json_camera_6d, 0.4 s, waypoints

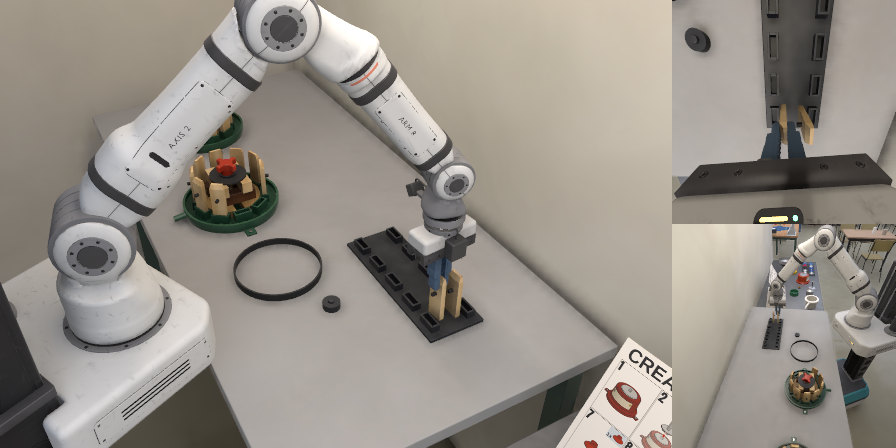R 180 99 1191, 3 80 60, 84 -34 42, 8. Base. Camera 896, -2 -80 -60
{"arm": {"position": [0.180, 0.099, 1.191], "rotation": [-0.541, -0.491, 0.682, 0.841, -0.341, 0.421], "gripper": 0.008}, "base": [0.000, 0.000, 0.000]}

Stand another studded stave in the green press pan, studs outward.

{"arm": {"position": [0.131, 0.048, 1.204], "rotation": [-0.690, -0.418, 0.590, 0.723, -0.430, 0.541], "gripper": 0.000}, "base": [0.000, 0.000, 0.000]}
